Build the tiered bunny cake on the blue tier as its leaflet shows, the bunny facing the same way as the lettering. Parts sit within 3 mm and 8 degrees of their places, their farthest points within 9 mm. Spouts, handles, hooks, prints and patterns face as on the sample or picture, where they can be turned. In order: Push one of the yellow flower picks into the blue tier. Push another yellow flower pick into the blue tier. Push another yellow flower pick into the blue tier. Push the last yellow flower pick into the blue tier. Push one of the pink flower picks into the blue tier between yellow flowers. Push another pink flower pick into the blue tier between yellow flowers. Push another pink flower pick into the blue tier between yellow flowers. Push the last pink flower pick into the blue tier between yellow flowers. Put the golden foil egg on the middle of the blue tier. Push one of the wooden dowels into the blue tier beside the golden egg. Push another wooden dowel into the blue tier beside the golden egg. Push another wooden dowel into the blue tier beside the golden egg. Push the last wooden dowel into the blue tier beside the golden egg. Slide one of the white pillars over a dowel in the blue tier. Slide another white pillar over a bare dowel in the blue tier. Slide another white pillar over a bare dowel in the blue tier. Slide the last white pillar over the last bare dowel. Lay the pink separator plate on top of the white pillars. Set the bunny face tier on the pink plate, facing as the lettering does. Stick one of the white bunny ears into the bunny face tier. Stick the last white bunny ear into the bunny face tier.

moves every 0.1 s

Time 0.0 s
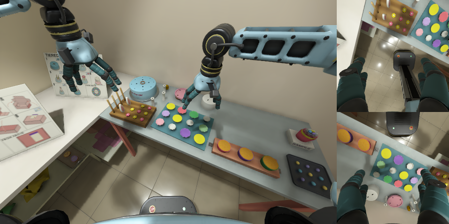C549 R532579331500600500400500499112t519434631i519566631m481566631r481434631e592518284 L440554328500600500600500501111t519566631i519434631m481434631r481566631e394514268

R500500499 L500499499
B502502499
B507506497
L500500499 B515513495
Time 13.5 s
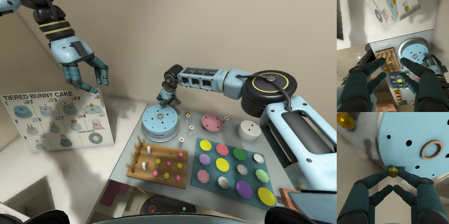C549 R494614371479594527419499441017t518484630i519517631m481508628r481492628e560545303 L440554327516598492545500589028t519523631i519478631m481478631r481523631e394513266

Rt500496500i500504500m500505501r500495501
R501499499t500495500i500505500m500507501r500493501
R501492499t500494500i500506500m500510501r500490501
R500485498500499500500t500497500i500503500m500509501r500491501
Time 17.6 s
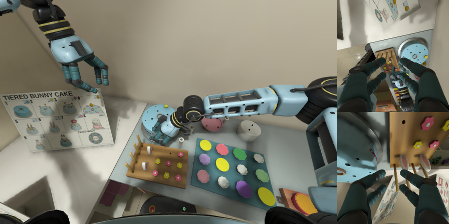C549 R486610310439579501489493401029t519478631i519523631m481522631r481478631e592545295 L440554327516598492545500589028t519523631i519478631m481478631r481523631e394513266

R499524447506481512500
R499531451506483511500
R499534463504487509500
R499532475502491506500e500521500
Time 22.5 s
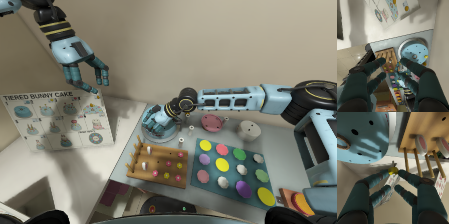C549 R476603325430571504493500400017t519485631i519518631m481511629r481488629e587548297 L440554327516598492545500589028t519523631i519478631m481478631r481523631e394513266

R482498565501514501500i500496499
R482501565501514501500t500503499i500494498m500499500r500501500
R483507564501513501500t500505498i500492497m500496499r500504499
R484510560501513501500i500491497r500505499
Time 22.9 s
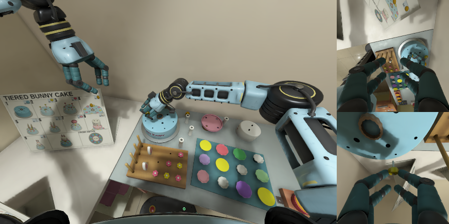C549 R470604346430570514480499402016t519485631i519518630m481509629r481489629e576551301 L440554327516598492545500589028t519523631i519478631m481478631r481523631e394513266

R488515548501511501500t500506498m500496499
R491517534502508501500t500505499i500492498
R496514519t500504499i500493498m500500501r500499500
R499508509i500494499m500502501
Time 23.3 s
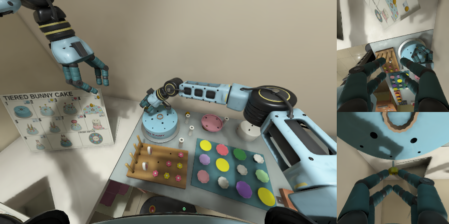C549 R467608357431569520472500404016t519486631i519518631m481507629r481491629e567555303 L440554327516598492545500589028t519523631i519478631m481478631r481523631e394513266

Rt500502499i500496499m500503501r500497501
R501500500500501500500t500501500i500497500m500504501r500496502
Ri500498499m500504501r500496501
Rt500501500r500496501
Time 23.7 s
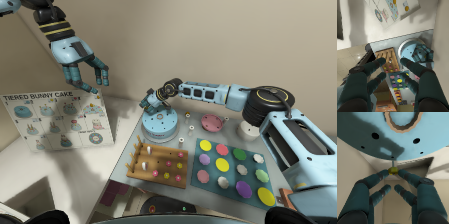C549 R467609358431569521471500404017t519485631i519518631m481511630r481488630e567556303 L440554327516598492545500589028t519523631i519478631m481478631r481523631e394513266

Rm500503501
R502500499500501500500i500499500
R503501500499504502500i500497499m500501500r500501500
R503503500t500503499i500495499m500498499
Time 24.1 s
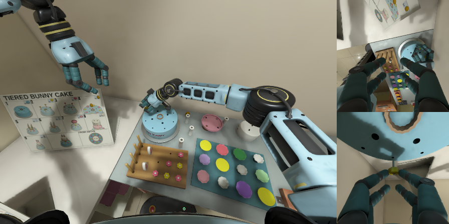C549 R467609358431569522469499405018t519485631i519519631m481513630r481486630e567556303 L440554327516598492545500589028t519523631i519478631m481478631r481523631e394513266

R502506500499504502500r500502499
R501508499
R501509499r500501500
R501508499
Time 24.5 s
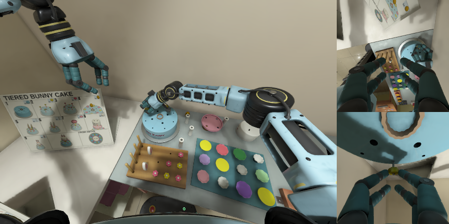C549 R467611358431568523467498406017t519485631i519518631m481511630r481488630e567557303 L440554327516598492545500589028t519523631i519478631m481478631r481523631e394513266

hold
hold
Ri500496499
Rm500501500r500499500
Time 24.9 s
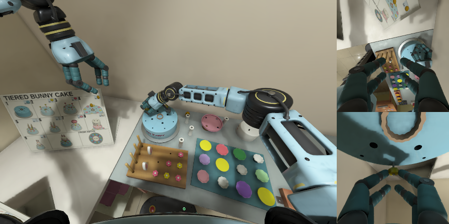C549 R467613358431568523467498406017t518485631i519518631m481511630r481488630e567557303 L440554327516598492545500589028t519523631i519478631m481478631r481523631e394513266

Rt500502499i500497499
hold
Rt500501500i500499500m500499500
R501500498499500500500t500499500i500501500m500501500
Rt500496500i500503500m500503500r500497500
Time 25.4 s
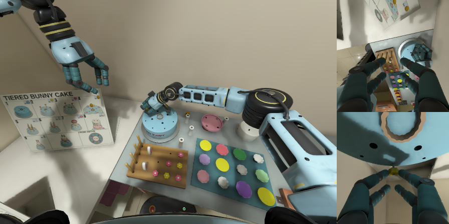C549 R467613358431569523467498406019t518484631i519520631m481512630r481487630e567557303 L440554327516598492545500589028t519523631i519478631m481478631r481523631e394513266

R501498499t500495500i500505500m500505500r500495500
R501492499t500493500i500506500m500508501r500492501
R501485500501500500500t500496500i500501500m500507501
R502484502m500506501r500495501
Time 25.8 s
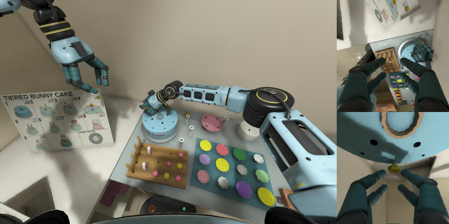C549 R467610358431569523466498406030t518478631i519524631m481519630r481480631e567557303 L440554327516598492545500589028t519523631i519478631m481478631r481523631e394513266

R503486506
R505491511
R506496514
R505502511
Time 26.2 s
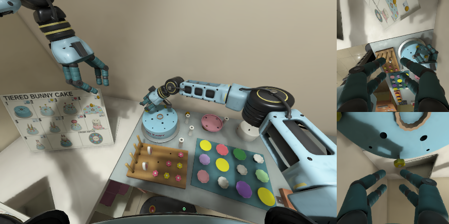C549 R469608362431569523467498406029t518478631i519523631m481522631r481478631e567556303 L440554327516598492545500589028t519523631i519478631m481478631r481523631e394513266

R503508506
R502512501
R501514499
R501514499
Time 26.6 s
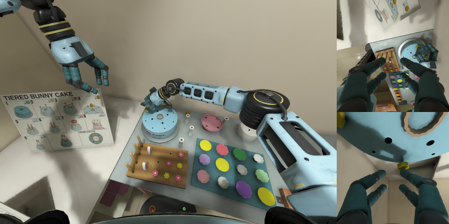C549 R469611363431568523467498406028t518478631i519522631m481522631r481478631e566558303 L440554327516598492545500589028t519523631i519478631m481478631r481523631e394513266

R501515499
R501512499
R501506499i500501500
R501499499
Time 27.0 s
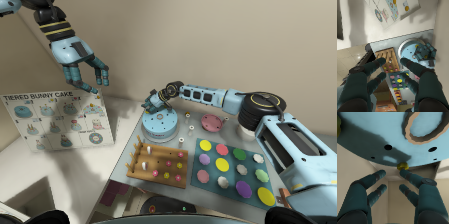C549 R469614363431568523467498406028t518478631i519522631m481522631r481478631e565560303 L440554327516598492545500589028t519523631i519478631m481478631r481523631e394513266

R501492499
R501488499
R501485499
R501488498
